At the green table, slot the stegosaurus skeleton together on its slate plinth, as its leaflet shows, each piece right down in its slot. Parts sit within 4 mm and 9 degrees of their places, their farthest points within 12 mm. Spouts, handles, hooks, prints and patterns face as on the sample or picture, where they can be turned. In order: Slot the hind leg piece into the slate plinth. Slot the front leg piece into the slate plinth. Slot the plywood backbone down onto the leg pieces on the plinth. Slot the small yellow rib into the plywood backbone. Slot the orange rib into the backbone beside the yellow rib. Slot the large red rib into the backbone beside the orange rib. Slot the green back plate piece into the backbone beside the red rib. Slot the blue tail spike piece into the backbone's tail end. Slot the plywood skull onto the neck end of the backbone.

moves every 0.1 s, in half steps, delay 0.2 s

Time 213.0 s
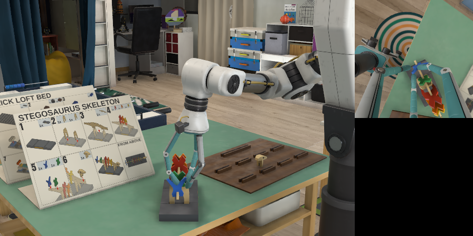C515 R507619528485599500446492584022t500483700i515508699m485508699e588562583

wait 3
R500522503
R500528503
Ri503503503
hold
hold
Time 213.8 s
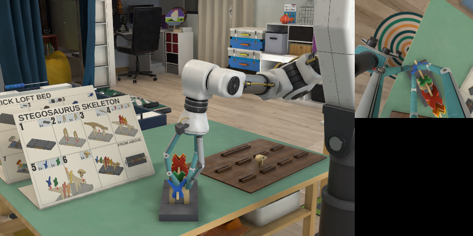C515 R507620528485599500446492584022t500483700i515508699m485508699e588563583

hold
Ri504503503
hold
hold
R499520504
R499522504
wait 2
Ri504504503
hold
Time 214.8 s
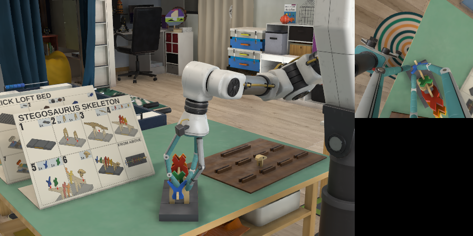C515 R507621528485599500446492584021t500483700i515508699m485508699e589563583

hold
Ri504505503
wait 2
R497512500
R496504499
R496500502i504505503
R495496507
R496492509
R496490512
R497494508500500500500
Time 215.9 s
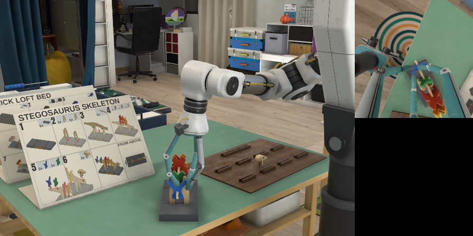C515 R507620528486599500446493584023t500483700i516510701m485508699e588562583

Ri501501500
Ri498498498
R497502500i497496498
hold
hold
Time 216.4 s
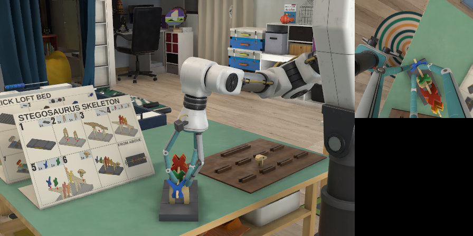C515 R507618530486599500446493584024t500483700i518512701m485508699e588562583

R497494500
R497486500
R497470500
R500458503
R509446511500506500500e507480525
